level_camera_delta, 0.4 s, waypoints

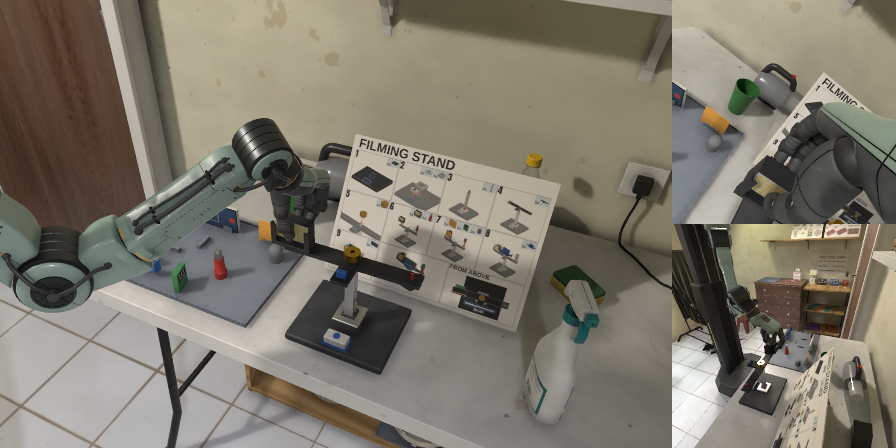R -61 645 823, 0 100 2, 43 -1 90, 34, tips 20 29 148, 31 82 150, 7 82 149, -14 52 67. Camera 862, 1 62 79, 100 -2 0

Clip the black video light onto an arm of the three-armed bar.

R499496500499500501485t504534489i498482495m500484494r500500500
